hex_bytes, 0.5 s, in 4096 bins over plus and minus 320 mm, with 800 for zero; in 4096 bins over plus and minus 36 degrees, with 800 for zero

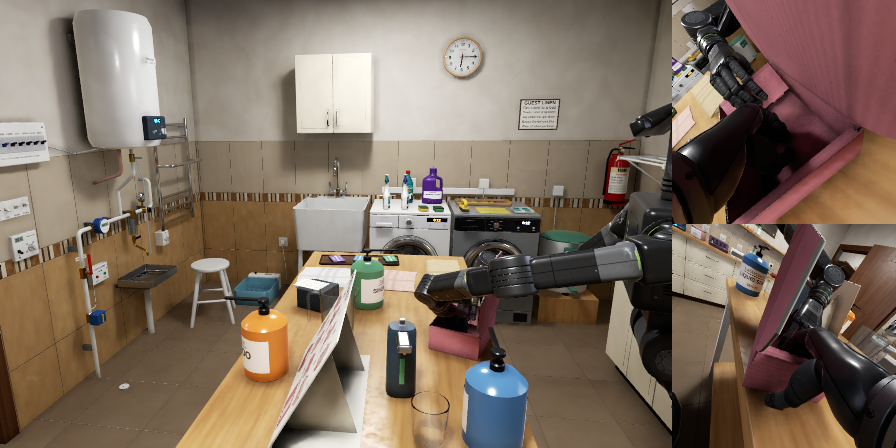R 453 635 1355, -10 89 -45, -62 -41 -67, 79, tips 15 0 125, 21 94 125, 4 94 126, -13 95 121, -27 95 107. L 366 661 1255, 12 99 -5, -68 5 -74, 16, tips 17 -35 122, 21 -67 125, 4 -65 123, -12 -67 121, -28 -72 109. Base. Camera 1537, 0 23 97, 100 1 0

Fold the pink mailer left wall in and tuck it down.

8007BB7FBB999B975E2EF8008008008008008008008008008008008008008008007FE802801800800800B0F800800800800800800800800800800800800800800800800800800
